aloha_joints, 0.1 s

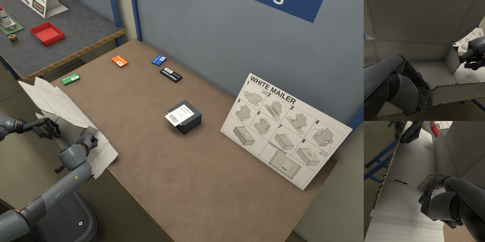R joints -19 47 -18 105 -102 33 97, 398 -189 889, 37 -1 -93, 35 93 13, 0, tips 36 77 94, 29 109 121, 6 41 64, -13 38 59. L joints -42 14 -40 108 0 5 33, 310 2 880, 30 -69 -66, -94 -8 -33, 0, tips 17 -35 123, 23 -47 124, 6 -51 124, -13 -53 118. Torso joints 817. Base. Camera 285 -877 1811, 42 46 -78, 74 -68 0
[-0.729, 0.253, -0.703, 1.888, 0.001, 0.079, 0.572, 0.00, 0.017, -0.035, 0.123, 0.023, -0.047, 0.124, 0.006, -0.051, 0.124, -0.013, -0.053, 0.118, -0.332, 0.813, -0.322, 1.834, -1.784, 0.574, 1.685, 0.00, 0.036, 0.077, 0.094, 0.029, 0.109, 0.121, 0.006, 0.041, 0.064, -0.013, 0.038, 0.059, 0.817, 0.000, 0.000, 0.000]

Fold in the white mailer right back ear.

[-0.728, 0.252, -0.702, 1.886, 0.003, 0.081, 0.574, 0.00, 0.025, -0.070, 0.106, 0.021, -0.024, 0.110, 0.006, -0.049, 0.123, -0.013, -0.047, 0.116, -0.421, 0.720, -0.341, 1.890, -1.942, 0.398, 1.737, 0.00, 0.036, 0.077, 0.094, 0.029, 0.110, 0.121, 0.006, 0.041, 0.064, -0.013, 0.038, 0.059, 0.817, 0.000, 0.000, 0.001]
